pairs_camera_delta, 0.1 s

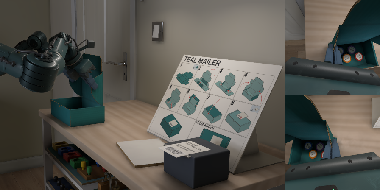R -180 -34 1301, 45 66 60, 72 14 -68, 2. L -294 -67 1483, 61 73 30, 25 19 -95, 2. Base. Camera 1204, 1 -98 -18

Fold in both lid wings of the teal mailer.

R: position x=-8 y=+3 z=+4 rotation rx=+1.7 ry=+9.0 rz=+0.1 grip=-2 | L: position x=+1 y=+3 z=-7 rotation rx=+0.4 ry=-8.2 rz=-2.6 grip=-2 | base forward=+0 left=+0 turn_left=+0.0
